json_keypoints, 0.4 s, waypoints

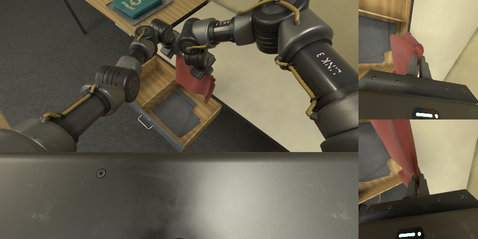R 621 -134 379, 36 -35 -87, 62 -60 50, 7. L 750 0 378, 36 -35 -87, 63 -60 50, 7. Base. Head 0 66. Camera 110 0 970, 41 0 -91, 0 -100 0
{"right": {"points": [578.2, -92.6, 482.5, 612.7, -126.2, 371.7, 629.7, -142.7, 385.4]}, "left": {"points": [706.4, 41.1, 481.6, 758.4, -8.6, 384.6, 741.4, 7.7, 370.9]}, "base": [0.0, 0.0, 0.000], "head": [0.000, 1.151]}

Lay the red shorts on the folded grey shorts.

{"right": {"points": [577.0, -92.5, 385.6, 611.8, -126.3, 275.1, 628.4, -142.4, 288.5]}, "left": {"points": [706.8, 41.6, 385.3, 757.8, -8.0, 287.8, 741.9, 7.5, 274.9]}, "head": [0.001, 1.150]}
